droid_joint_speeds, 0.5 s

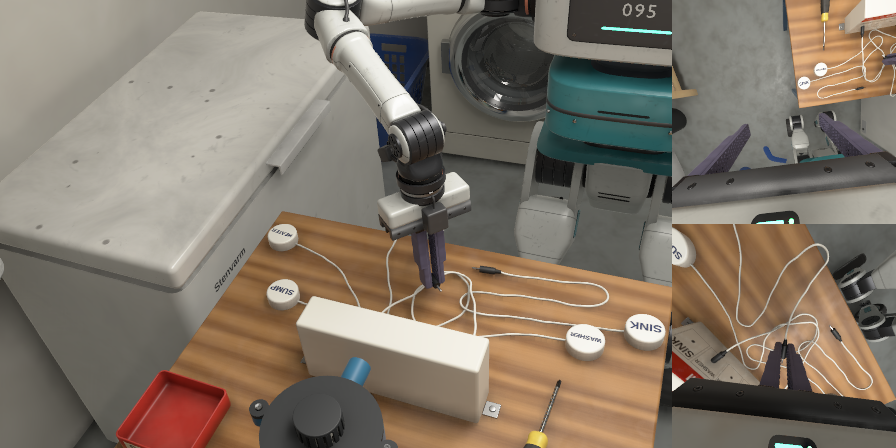R joints 104 44 -113 97 -82 72 3, 494 -221 76, 4 5 -100, -72 69 0, 10. L joints 145 39 -115 98 -48 98 -127, 395 196 354, 0 0 -100, 0 -100 0, 128. Torso joints 292. Base. Camera 1218 66 894, -64 -39 -66, -41 90 -14

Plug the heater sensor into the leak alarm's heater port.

[-0.10, -0.40, 0.04, -0.55, 0.06, 0.01, 0.61, 1.00, 0.00, 0.00, 0.00, 0.00, 0.00, 0.00, 0.00, 0.00, 0.000, 0.000, 0.000, 0.000]
